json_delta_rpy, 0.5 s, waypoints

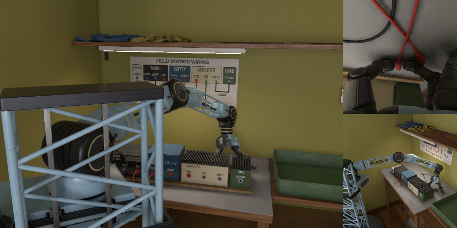R 471 -765 4, -29 9 -95, -39 -92 3, 18, tips 0 -24 156, 30 124 157, 0 17 158, -30 121 160. Base. Camera -719 98 636, 88 -40 -24, -41 -91 1

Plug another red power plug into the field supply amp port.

{"arm": {"rotation": {"roll": 0.2, "pitch": 0.0, "yaw": 0.0}, "grip": 0.00, "thumb": {"thumb_x": 0.0, "thumb_y": 13.1, "thumb_z": -3.8}, "index": {"index_x": 0.0, "index_y": -12.9, "index_z": 10.8}, "middle": {"middle_x": 0.0, "middle_y": -16.4, "middle_z": -6.3}, "ring": {"ring_x": 0.0, "ring_y": -14.3, "ring_z": 10.0}}, "base": {"forward": 0.0, "left": -0.1, "turn_left": 0.0}}
